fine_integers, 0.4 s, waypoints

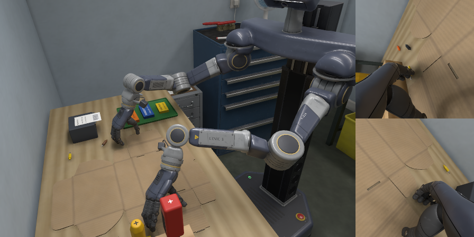R 621 -290 834, -21 -1 -98, 98 4 -21, 65, tips 15 7 124, 21 86 126, 4 87 125, -12 87 122, -27 89 109. L 690 131 833, -6 43 -90, -100 3 8, 96, tips 15 12 123, 21 -106 124, 4 -106 125, -13 -107 122, -28 -104 102. Base. Camera 902 572 1480, -44 -72 -54, -83 55 -6
62121,-28987,83418,-20724,-21494,2289,6468,1489,701,12430,2100,8644,12551,408,8694,12538,-1242,8721,12168,-2729,8892,10919,69022,13145,83264,-19545,20478,5233,9600,1505,1202,12308,2109,-10569,12422,401,-10623,12529,-1254,-10689,12155,-2815,-10439,10221,0,0,0

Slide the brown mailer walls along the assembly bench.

62037,-28999,83010,-20716,-21498,2291,6491,1460,667,12400,2095,8665,12550,404,8633,12537,-1246,8702,12167,-2706,8942,10887,69039,13190,82814,-19546,20480,5238,9600,1505,1199,12309,2110,-10567,12423,401,-10620,12530,-1254,-10690,12154,-2815,-10437,10222,9,6,3
